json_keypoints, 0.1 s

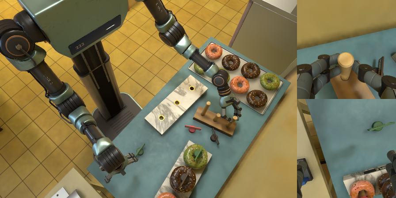R 499 -228 228, 0 0 -100, 0 100 0, 126, tips 0 -75 146, 12 74 147, -12 74 147. L 660 362 139, 73 -13 -67, -18 -98 0, 14, tips 0 15 145, 12 -15 146, -12 -16 147. Base. Camera 694 -202 1190, -35 26 -90, 65 76 -3
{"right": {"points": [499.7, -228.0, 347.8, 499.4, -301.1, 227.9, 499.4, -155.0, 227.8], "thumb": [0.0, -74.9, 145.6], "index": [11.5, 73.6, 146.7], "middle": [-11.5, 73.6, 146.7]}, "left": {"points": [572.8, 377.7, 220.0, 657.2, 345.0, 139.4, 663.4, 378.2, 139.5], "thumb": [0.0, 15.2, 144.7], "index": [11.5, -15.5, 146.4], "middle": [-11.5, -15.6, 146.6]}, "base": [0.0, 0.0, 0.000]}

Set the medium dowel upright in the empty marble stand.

{"right": {"points": [499.3, -228.2, 348.1, 499.0, -301.2, 228.1, 499.0, -155.1, 228.1]}, "left": {"points": [570.6, 378.3, 255.4, 656.1, 351.9, 174.9, 659.8, 371.5, 174.9], "thumb": [0.0, -7.0, 133.6], "index": [11.5, 3.4, 138.5], "middle": [-11.5, 3.4, 138.7]}, "base": [0.0, -0.1, 0.000]}
